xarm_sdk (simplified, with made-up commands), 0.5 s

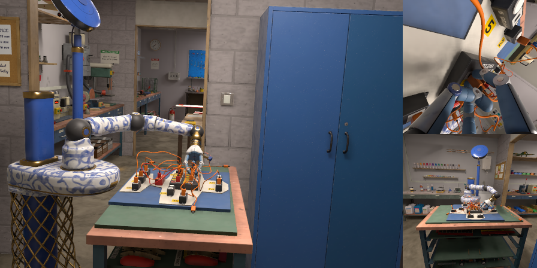R 510 288 73, 22 -69 -69, 21 -66 72, 22, tips 0 28 100, 14 5 146, -13 4 146. Base. Camera 1186 -1442 555, -34 93 -15, 93 35 4
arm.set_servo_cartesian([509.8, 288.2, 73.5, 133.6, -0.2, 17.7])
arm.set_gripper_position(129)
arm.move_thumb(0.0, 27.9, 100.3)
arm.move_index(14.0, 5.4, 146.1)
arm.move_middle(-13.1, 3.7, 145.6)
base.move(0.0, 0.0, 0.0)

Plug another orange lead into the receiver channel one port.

arm.set_servo_cartesian([510.4, 287.1, 75.9, 133.8, -0.1, 17.7])
arm.set_gripper_position(40)
arm.move_thumb(0.0, 28.0, 100.2)
arm.move_index(-0.9, 0.3, 138.9)
arm.move_middle(1.5, -1.2, 138.2)
base.move(0.1, 0.0, 0.0)
